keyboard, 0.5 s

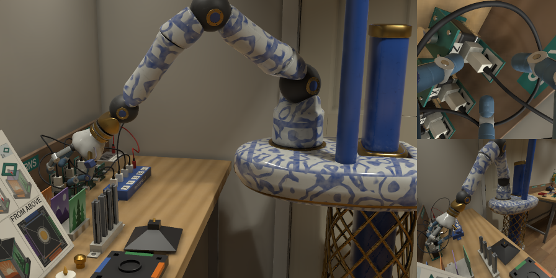R -391 412 1269, -71 70 10, -69 -71 12, 56, tips 0 -35 147, 32 19 146, -31 18 146. Base. Camera 510, 0 25 97, 100 0 0

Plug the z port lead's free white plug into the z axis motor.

> d52 r55 s7
